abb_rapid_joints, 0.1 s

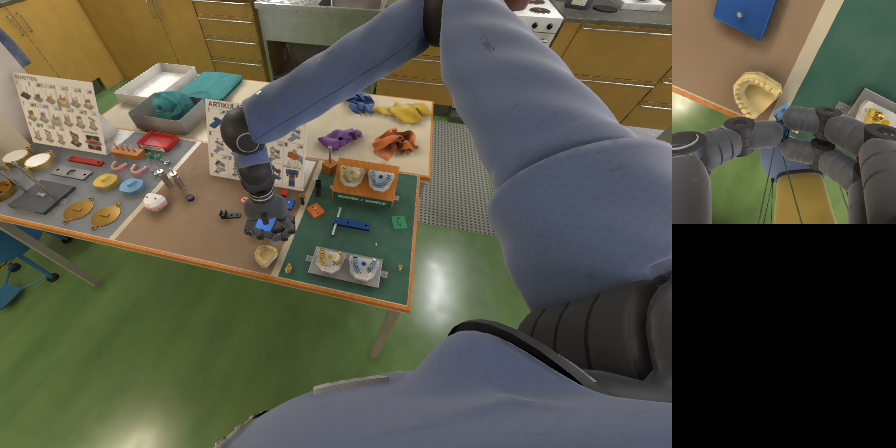R joints 99 21 -116 114 -65 -2 -77, 636 -14 129, 1 2 -100, -20 -98 -2, 0, tips 0 -12 159, 15 8 160, -15 8 160. Torso joints 810. Base. Head -20 52. Camera 128 -30 798, 58 -21 -79, -34 -94 0
MoveAbsJ [99.3,21.3,-116.2,114.5,-64.7,-2.2,-77.4], vmax, fine, tool0;
g_MoveTo 0.0;
Set_thumb [0.0,-12.5,158.9];
Set_index [15.2,8.3,160.2];
Set_middle [-15.2,8.4,160.3];
Set_torso [809.8];
Set_base [0.0,0.0,0.0];
Set_head [-20.0,51.9];

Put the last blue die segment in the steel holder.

MoveAbsJ [99.2,27.2,-115.7,120.7,-66.9,-3.6,-57.4], vmax, fine, tool0;
Set_thumb [0.0,-8.9,156.6];
Set_index [15.2,5.7,159.0];
Set_middle [-15.2,4.8,158.1];
Set_torso [806.1];
Set_base [-0.1,-0.1,0.0];
